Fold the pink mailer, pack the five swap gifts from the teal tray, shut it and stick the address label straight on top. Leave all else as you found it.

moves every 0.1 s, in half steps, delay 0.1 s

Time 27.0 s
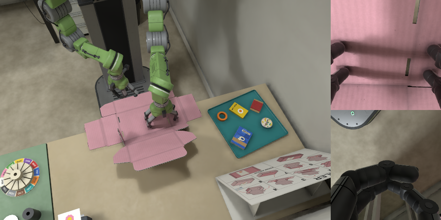C562 R450771422500600500590500455066t518522612i518604628m482507644r482496644e394727471 L500757379500600499595500532100t518558647i518442646m482442646r482560646e495714454

R508488500 Lr500496501
R520466502 Lr500495501
R522448501i500502498
R516436491i500505495
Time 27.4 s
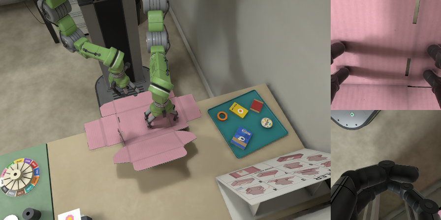C562 R452766422500600500590500456064t518522612i518602630m482507644r482496644e395727470 L500757379500600499595500532100t518558647i518442646m482442646r482559646e495714454

R513436478500500500500i500505496
R514440462i500505496 Lt500501500r500494502
R518450451i500505495e530444472 Le499508506
R520464441i500505495e532450466 L499520506i500500501e499510506
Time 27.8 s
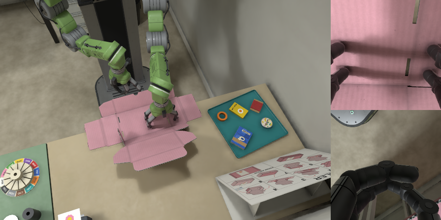C562 R455754417500600500590500456060t518522612i518599633m482507644r482496644e400720465 L500757379500600499595500532100t518558647i518442646m482442646r482559646e495714454

R521478437t500500501 L499520506502500500500
R522492433i500505496 Lr500493501
R521508431t500500501i500505496
R519524437t500500501 L499520506
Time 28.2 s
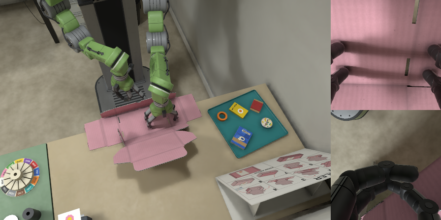C562 R459750405500600500590500457057t518522612i518596635m482507644r482496644e408713457 L500757379500600499595500532101t518558647i518441646m482442646r482559646e495714454

R514524452t500500502 Lt500499500
R507514475i500505496 Li500501501
R491498506
R469482539t500500498i500505496 Lr500493502
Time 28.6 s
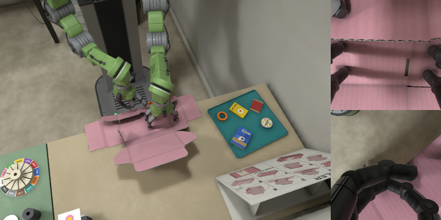C562 R461753398501600500591499458060t518522615i518598633m482507644r482496644e411715452 L500757379500600499594500533101t518558646i518441646m482442646r482559646e495714454

R447480556i500505496 Li500502501
R427494558t500500497i500505495
R410508538502498502500
R398516511502492502500i500505495 Li500503501r500492502
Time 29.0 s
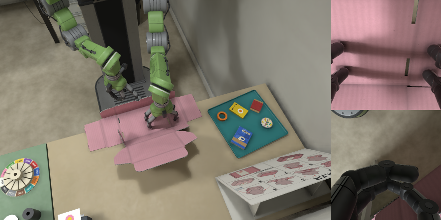C562 R449751408501600499590499457063t518522612i518601630m482507644r482496644e403715461 L500757379500600499594500533101t518558647i518441646m482442646r482559647e495714454

R390522489502486502500
R388526479502484502500
R412520482502488502500t500500501
R457510493t500500502
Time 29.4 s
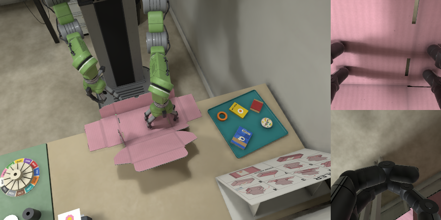C562 R426755405501600500594499465065t518522611i518603629m482507644r482496644e396715471 L500757379500600499594500533100t518558647i518441646m482442646r482559647e495714454

hold
Lr500491501
R500500500500498502500t500500499 Li500503501
hold
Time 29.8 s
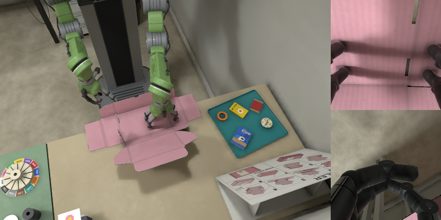C562 R423756405500600500594500467065t518522613i518604628m482507644r482496644e395715473 L500757379500600499594500533100t518558647i518441646m482442646r482559646e495714454

Lr500490502
R487498485500492502500 Lt500501500i500504502
R462496455500478502500 Lm500501500
R442496433502466502500
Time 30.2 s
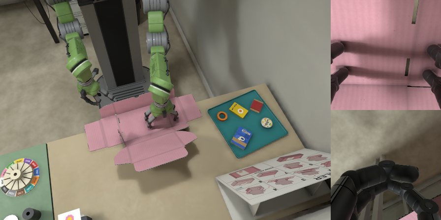C562 R421756402500600500596500472065t518522612i518604628m482507644r482496644e396715472 L500757379500600499594500533101t518558647i518441646m482441646r482559646e495714454

R438496426501462504500
R450494424499464504500 Li500505501
R473490425499466504500i500502498
R499488426499468504500
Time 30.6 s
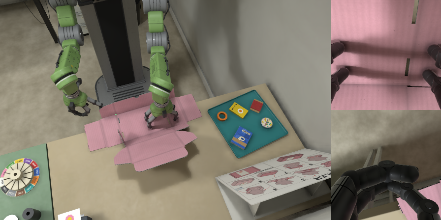C562 R409755386498600500600502498065t518522612i518604628m482507644r482496644e399712461 L500757379500600499594501533101t518558647i518441647m482442646r482559647e495714454

R521488429498472502500 Lr500489501
R536488434498472500500i500505495 Li500505501
R547488440498472500500
R557492453498474500500i500505495 Lr500488502
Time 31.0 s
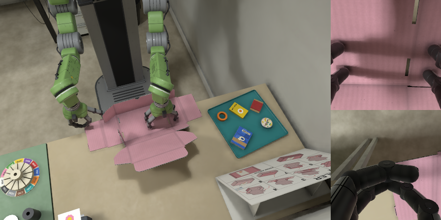C562 R416752370497600500597503523066t518522612i518604628m482507644r482496644e403708443 L500757379500600499594500533101t518559647i518441646m482442646r482559646e495714454

R566496467498480500500i500503497 Lt500499500
R570504488498486500500
R569512512
R560520535
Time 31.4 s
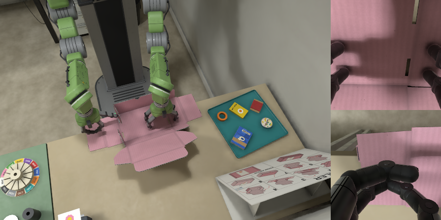C562 R430753367496600499594504534068t518522612i518606626m482507644r482496644e408708438 L500757379500600499594500533101t518558646i518441646m482442646r482559646e495714454

R547526551 Lr500487502
R529522547 Li500506501
R511512525i500501499 Li500506502
R492496490
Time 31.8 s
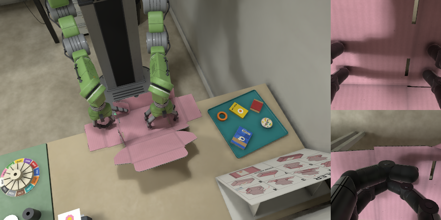C562 R437757375497600498594504533068t518522612i518607625m482507644r482496644e408711444 L500757379500600499594500533101t518558646i518441646m482442646r482559646e495714454

R473478455t500500499i500501499 Li500507502r500487502
R448472444
R423478457
R405488484502502500500i500499501
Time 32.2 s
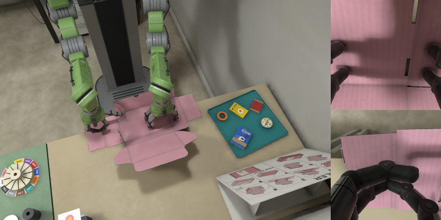C562 R429753367497600499594503533069t518522611i518607624m482507644r482496644e408709439 L500757379500600499594500533101t518558646i518441646m482442646r482559646e495714454

R396498507505510503500i500498502
R392504520509522506500i500497503 Li500508502
R389504524515532507500 Lr500486502
R387506521521540508500i500498502
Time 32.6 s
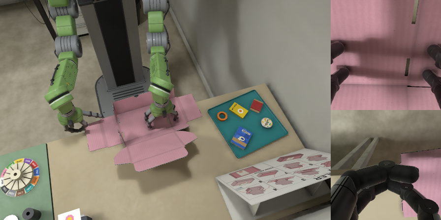C562 R406752368495600504597503523067t518522611i518605627m482507644r482496644e401707440 L500757379500600499594500533101t518558646i518441647m482442646r482559646e495714454

R388508519523542509500e472470480 Le499508506
R407526515517532508500e475480483
R437556507509518506500e484504488
R474570497 Li500508501
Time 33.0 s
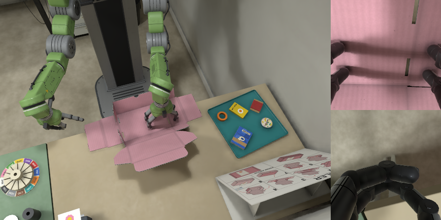C562 R385757372494598519600506498065t518522611i518604628m482507644r482496644e395703437 L500757379500600499594501533100t518558646i518441647m482442646r482559646e495714454

R506562489
R528530485 Li500509501
R539488488 Lr500485502
R540452494
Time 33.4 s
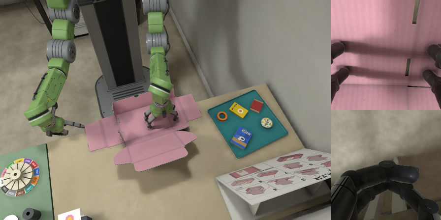C562 R387765369493598520600508497065t518522611i518604628m482507644r482496644e396706434 L500757379500600499594500533100t518558646i518442646m482442646r482559646e495715454

R535430501
R538420506i500503497
R547424508e514438501 Lm500499500r500484502e501506506
R560432508i500504496e518430504 Li500508502e499508506
